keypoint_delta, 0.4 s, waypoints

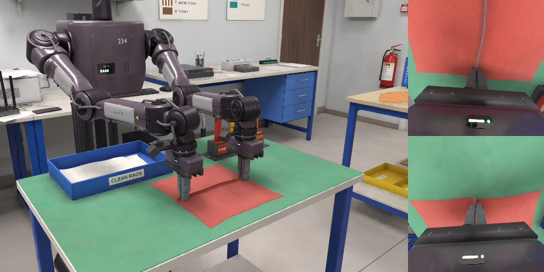R -50 451 883, 0 100 0, -61 0 79, 3. L 122 451 1013, 0 100 0, -61 0 79, 3. Base. Camera 1264, 0 31 95, 100 -1 0

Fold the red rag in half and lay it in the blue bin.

R500500500503500496497500503 L499499500497500504502501497 B500500500
